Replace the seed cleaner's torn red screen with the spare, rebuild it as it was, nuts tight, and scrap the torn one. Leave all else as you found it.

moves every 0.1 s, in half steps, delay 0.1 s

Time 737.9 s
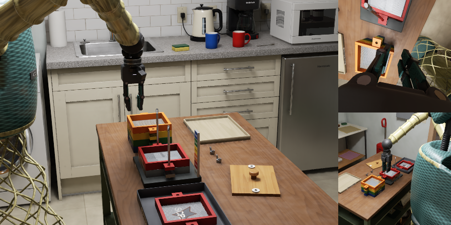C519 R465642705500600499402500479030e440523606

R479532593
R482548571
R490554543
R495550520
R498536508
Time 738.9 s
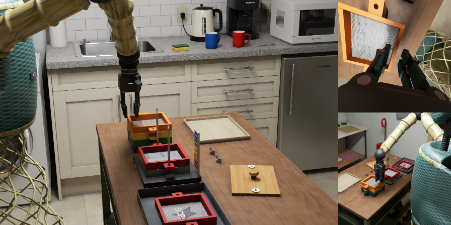C519 R461657722500600500402500479030e450529625

R498514502
R498528502
R500538500
R500540500
R498530500
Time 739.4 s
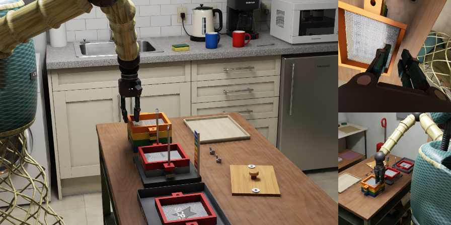C519 R461664723500600500402500479030e453533628

R498516500
R500506500
hold
hold
R500500502500500500470
hold
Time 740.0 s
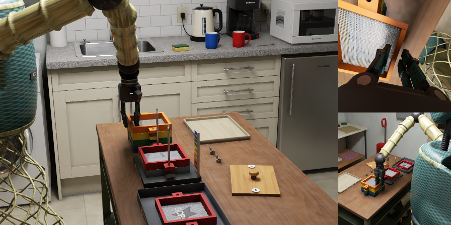C519 R461667722500600500402500479030e453535629

hold
hold
hold
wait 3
R500484500
R500464498
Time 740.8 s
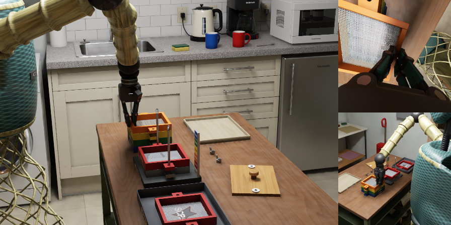C519 R461666723500600500402500478010e453534628

R500436496
R501410490
R507392478
R510390461
R515398441
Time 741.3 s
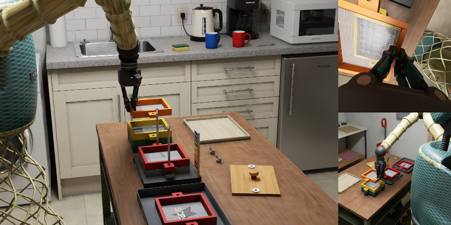C519 R462645719500600500402500478010e443522616

R518410425
R521428409
R524446397
R528464386
R528478382
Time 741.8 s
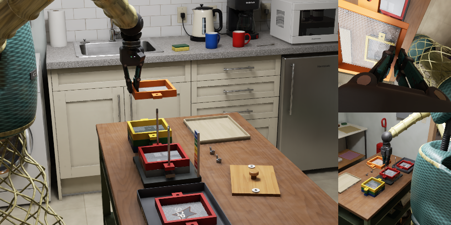C519 R467624696500600501402500478010e427519589

R530484382
R528488384
R524500397
R521514413
R517534437
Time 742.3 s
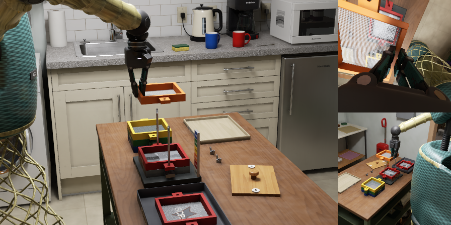C519 R474622665500600501402500478010e413525568

R510550459
R505556480
R502552494
R500540500
R498528500
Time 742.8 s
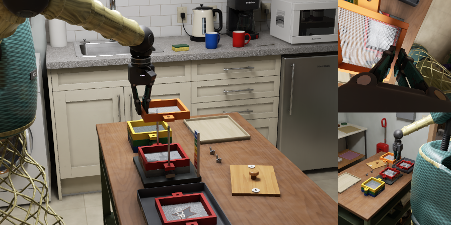C519 R476635657500600500402500478010e415531566

R498518500
R500512500
R500506502
hold
hold
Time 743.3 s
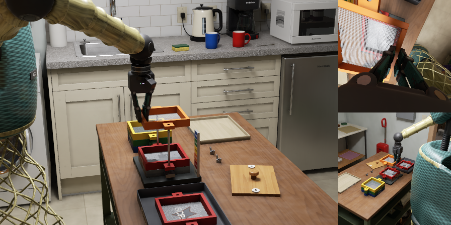C519 R476639657500600500402500479010e416532566

hold
hold
R500514500
R500532500
R500556500
R500574502
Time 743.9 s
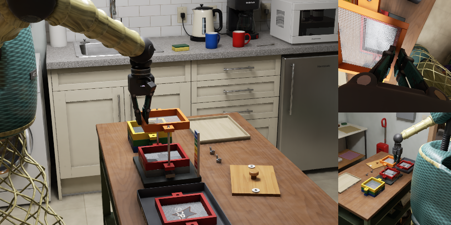C519 R476644657500600500402500479010e419535567

R498582502
R498582502
R498568500
R500552500
R500532500
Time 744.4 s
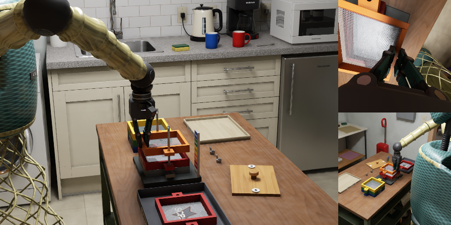C519 R476665657499600500402499479010e426544569

R500518502500498500520
hold
R500500500500500498500
hold
hold
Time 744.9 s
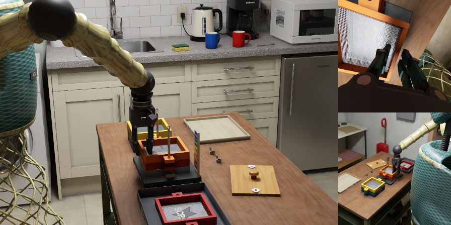C519 R476668657500600500402500478030e427545570

hold
R500484502
R500466502
R498442504
R496426508
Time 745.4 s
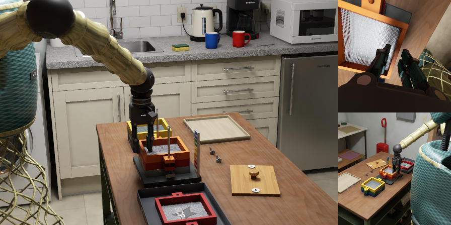C519 R476663657500600500402500478030e424541569

R495430524
R490450545
R484470575
R479484597
R474492614
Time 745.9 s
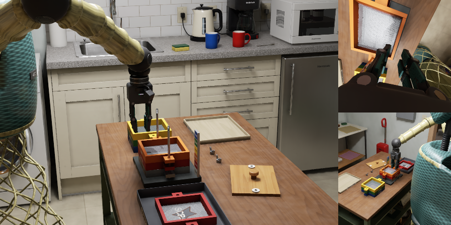C519 R473649670500600500402500478030e428533578

R472494618
R472494618
R472498618
R472508616
R474518612
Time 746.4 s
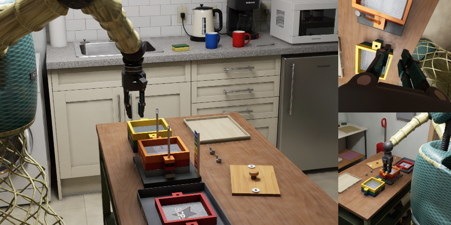C519 R466648702500600499402500478030e443529605

R479536595
R482550575
R488554545
R495548522
R498534506
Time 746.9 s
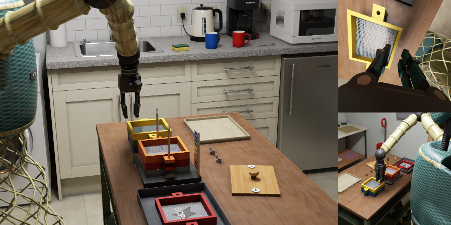C519 R461660722500600499402500478030e453535624

R500518502
R500506500
hold
R500500498
hold
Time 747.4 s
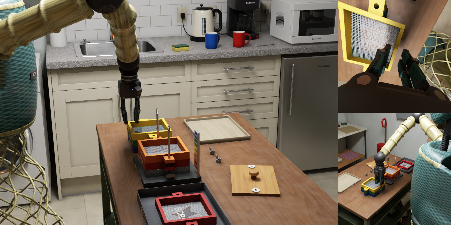C519 R461663723500600500402500478030e453536625

R500502500
R498514500
R498528500
R500538500
R500540500
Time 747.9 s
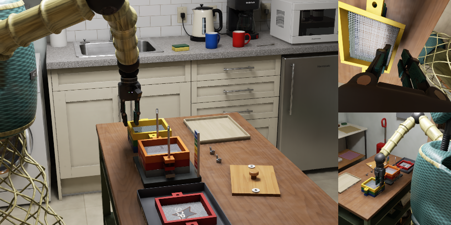C519 R461667722500600500402500478030e455539626

R500530502
R500516500
R500506500
hold
hold
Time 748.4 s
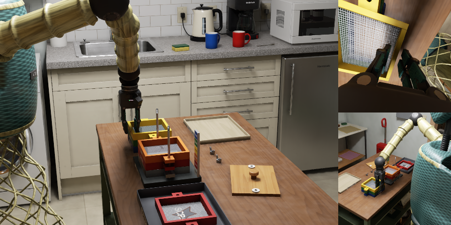C519 R461673722500600500402500478030e456542628

R500500500500500500470
hold
hold
hold
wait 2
R500482502
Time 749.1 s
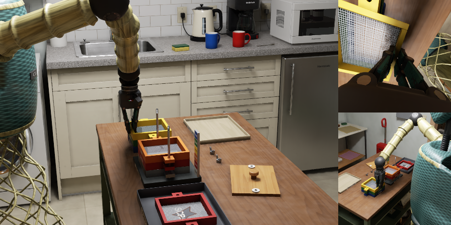C519 R461673722500600500402500478010e456542627

R500462500
R502430496
R502404492
R503386482
R506382470
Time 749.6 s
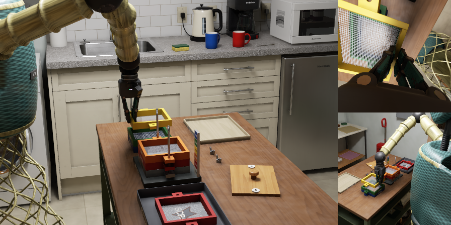C519 R461656721500600500402500478010e449531620

R513386453
R516394435
R520412417
R523430401
R526452388
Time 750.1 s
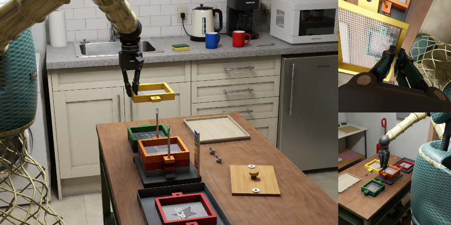C519 R465628704500600501402500478010e433521596

R530470380
R529480378
R529486378
R526496386
R523508401
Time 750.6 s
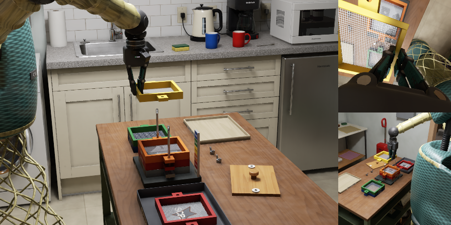C519 R472621672500600501402500478010e416526570

R518530429e475534453
R511548453
R507560476
R503558490
R500544498
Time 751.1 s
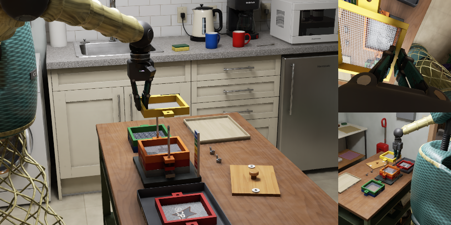C519 R476632658500600500402500478010e414534564

R498532500
R498520502
R500512502
hold
hold
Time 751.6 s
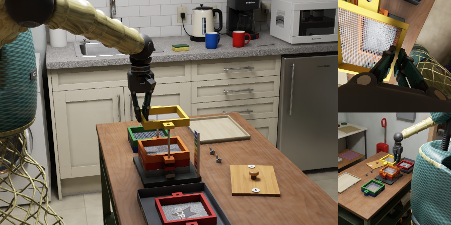C519 R476639657500600500402500478010e416536564

hold
R500500500
R500502500
R500516502
R498536502
R498562500
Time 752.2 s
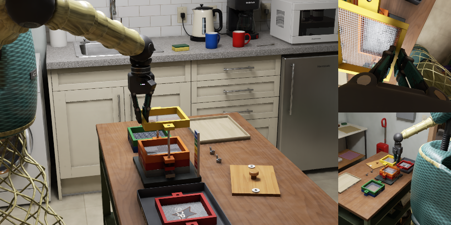C519 R476642657500600500402500478010e418538564

R500578500
R500576500
R500562502
R498538502
R498520500500500500520
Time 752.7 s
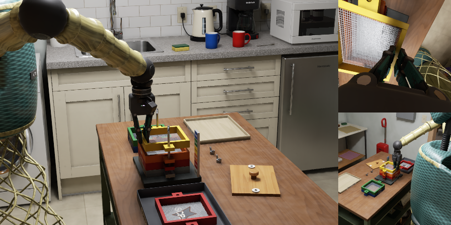C519 R476660657500600500402500478010e424545566

hold
hold
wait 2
R500500502
hold
hold
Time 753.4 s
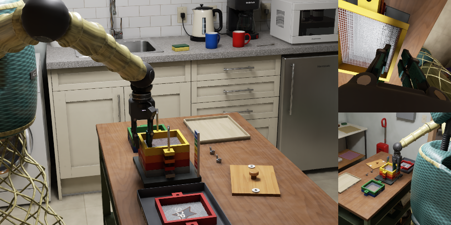C519 R476662657500600500402500478030e424546567

hold
R500484500
R500466500
R498450502
R496444508
R495458526
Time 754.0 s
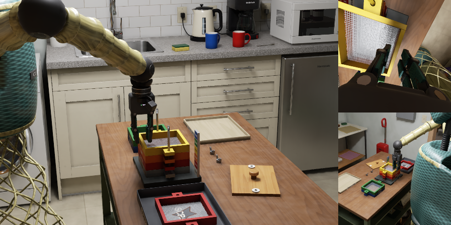C519 R476654657500600500402500478030e421541566

R491480547500500500500e519490525
R484494579e541492548
R478498603
R472500616
R472500620
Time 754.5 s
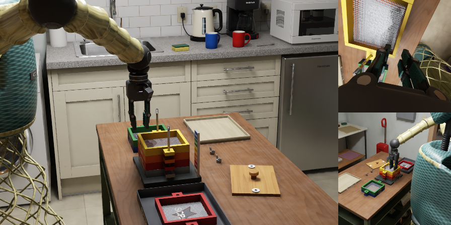C519 R472650677500600500402500478030e432537581

R473502622
R472508620
R472520618
R476532611502502500500
R479550591
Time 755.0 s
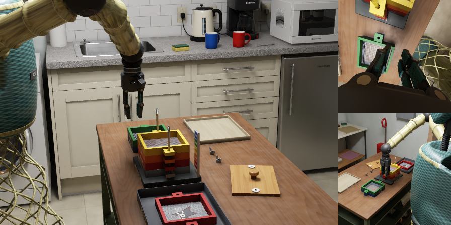C519 R464653709500600499402500478030e448536610

R484564569
R490566541
R497556518
R498538506
R500520500
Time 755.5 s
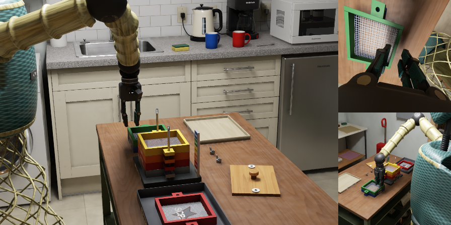C519 R461668722500600500402500479030e456544623

R500506500
hold
hold
hold
R500514500
R500530500
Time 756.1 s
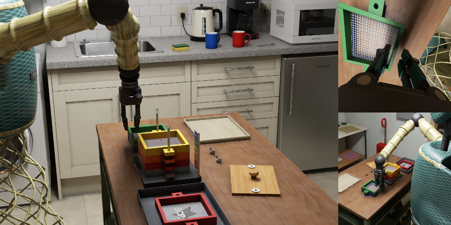C519 R461670723500600500402500479030e456545623

R500540502
R500542502
R498530500
R500516500
hold
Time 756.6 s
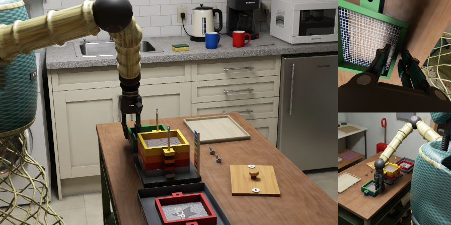C519 R462679723500600500402500479030e459551626

R498502500
R498500500500500500470
hold
hold
hold
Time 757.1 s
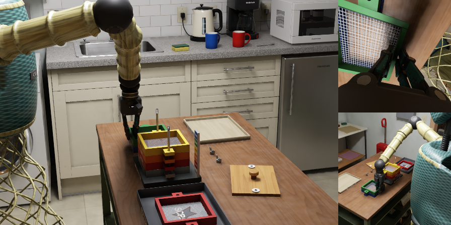C519 R461680723500600500402500479010e459551626

hold
hold
R500484500
R500464500
R500434500
R502406500e477452473
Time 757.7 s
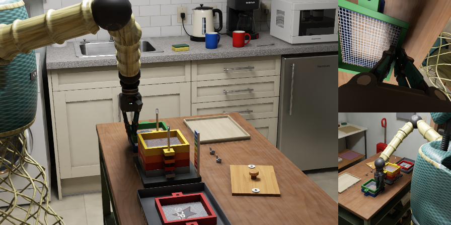C519 R461672723500600500402500479010e457546624

R502388496
R503382490
R505380482
R508382470
R511390453
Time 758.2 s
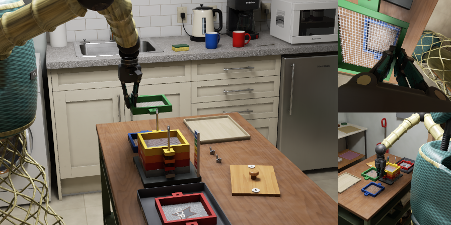C519 R462641718500600501402500479010e446530612

R515400437
R520416417
R523436401498500500500
R526458390
R528476384
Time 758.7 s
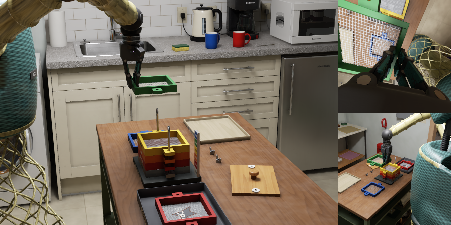C519 R467620695500600501402500479010e430524588

R530488380
R528496380
R526510390
R523524405
R518544427
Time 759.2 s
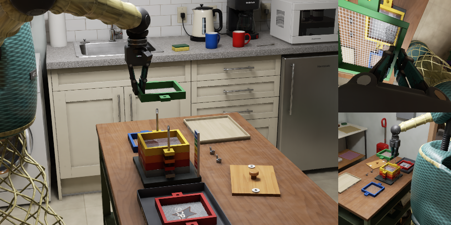C519 R474621665500600501402500479010e415531566

R511560449
R506564472e503538482
R503556488
R500542498
R498528502
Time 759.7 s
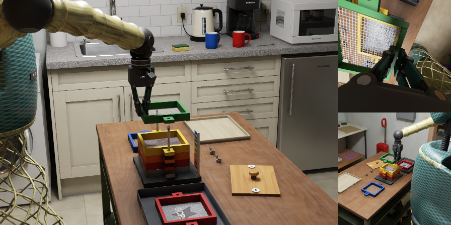C519 R476636657500600500402500479010e415539562

R498518502
R500512500
R500506500
hold
hold
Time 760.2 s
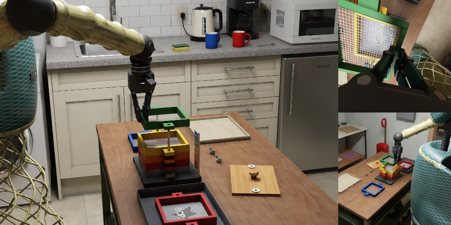C519 R476639658500600500402500479010e416541562

hold
hold
R500510502
R500526502
R500548500
R500562500
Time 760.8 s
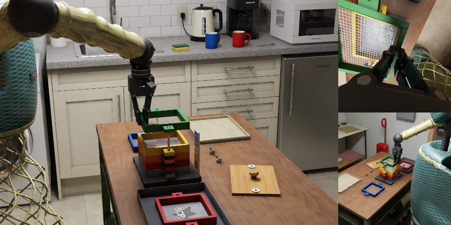C519 R476645658500600500402500479010e418543562

R498556500
R498540502502498498500
R498524502
R500514500500500500520
hold
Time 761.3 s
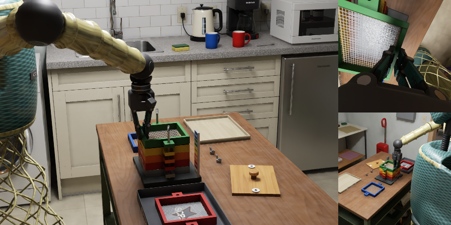C519 R476655658500600500402500478015e421547563

hold
hold
hold
hold
R500484502
R498464502
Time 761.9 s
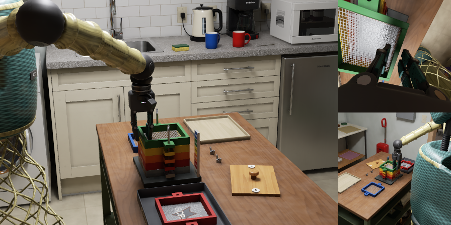C519 R476655658500600500402500478030e421547563

R498440502
R498430506
R495446524
R491474547e519486525
R484502577e545492548
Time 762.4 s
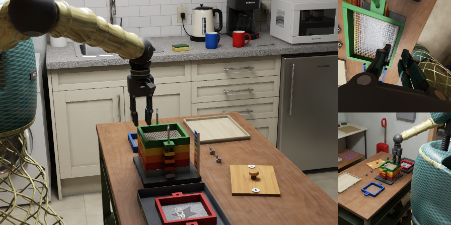C519 R475641661500600500402500478030e420540565

R479518601e564492571
R474526618e573492586
R471526622e573494596
R471530622e572500602
R471536622e570508606
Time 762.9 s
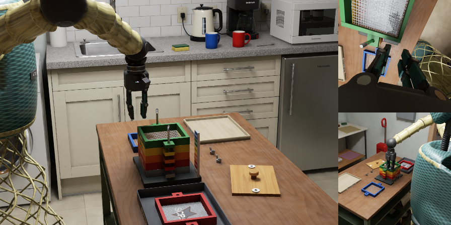C519 R469646690500600500402500478030e439538589

R472548618e566516607
R476560609e562528607
R479578591e557544597
R482592569e549554581
R490586541e535554554
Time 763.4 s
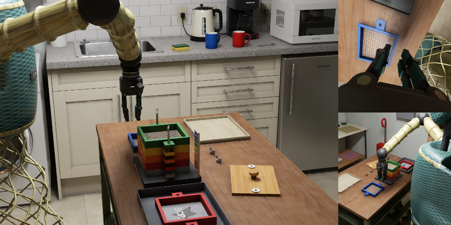C519 R462663718499600499402499478030e455547617

R495568518e522544529
R500542504e511526511
R500522500e506518504
hold
R500502500
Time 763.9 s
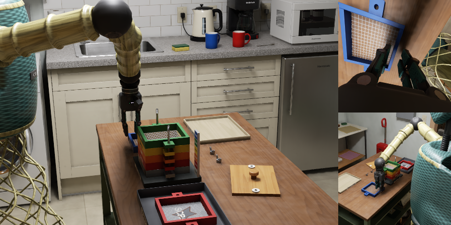C519 R461676722500600500402500478030e459554621

hold
hold
R500514500
R500528502
R500540502
